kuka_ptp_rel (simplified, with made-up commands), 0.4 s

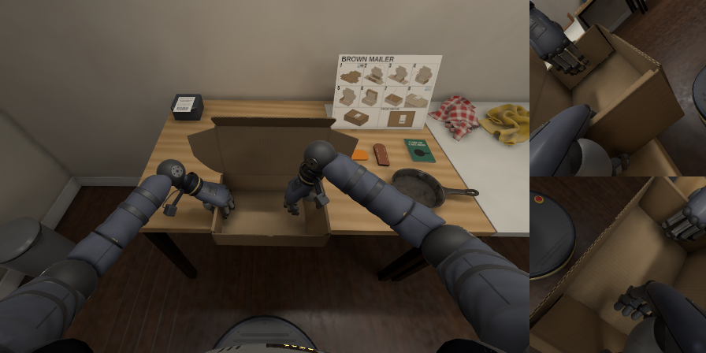R joints 42 26 -54 94 52 -93 -39, 478 -132 856, 1 -49 -87, 1 87 -49, 55, tips 15 16 124, 21 86 126, 4 86 125, -13 87 122, -28 88 109. L joints 28 28 -35 80 74 -76 -74, 493 145 797, 2 -2 -100, 6 100 -2, 3, tips 17 -39 123, 26 -57 125, 5 -57 124, -12 -57 120, -27 -57 109. Torso joints 760. Base. Head 0 52. Camera 125 0 1464, 62 0 -79, 0 -100 0

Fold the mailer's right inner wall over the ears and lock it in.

R: PTP_REL {A1 1.25, A2 2.04, A3 -1.28, A4 0.76, A5 -1.14, A6 -3.68, A7 -0.18}
R: GRIP(85.0)
R: SET_thumb({thumb_x -0.2, thumb_y -0.2, thumb_z 0.8})
R: SET_little({little_x 0.0, little_y 3.9, little_z -0.9})
L: PTP_REL {A1 0.11, A2 -0.08, A3 0.00, A4 -0.33, A5 0.08, A6 -0.02, A7 -0.19}
L: GRIP(0.3)
L: SET_index({index_x -1.0, index_y 0.7, index_z -0.8})
